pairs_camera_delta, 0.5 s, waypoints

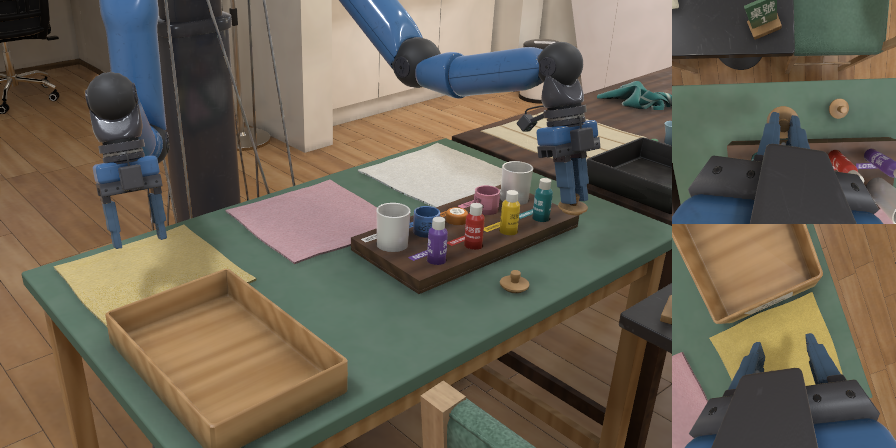R -316 19 1240, 15 98 16, -90 20 -38, 60. L 410 -49 1333, 16 98 15, -90 20 -38, 16. Base. Camera 1458, -1 -89 -46

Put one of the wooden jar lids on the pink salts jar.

R: position x=+0 y=+0 z=+0 | L: position x=-45 y=-52 z=+42 rotation rx=+0.5 ry=-2.2 rz=-0.8 grip=-7
